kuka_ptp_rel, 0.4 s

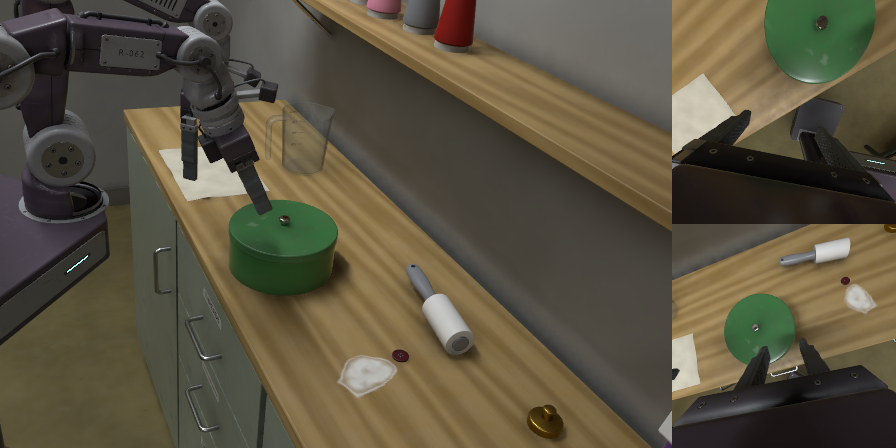R joints -52 32 67 -2 56 12, 401 235 197, 28 31 -91, 66 -75 -5, 50. L joints 45 -5 120 0 65 -45, 239 367 164, 0 0 -100, 0 -100 0, 110. Torso joints 629. Camera 775 -643 718, -22 83 -51, 94 32 11

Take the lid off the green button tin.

R: PTP_REL {A1 -3.94, A2 9.88, A3 -7.70, A4 1.11, A5 -9.17, A6 -9.25}
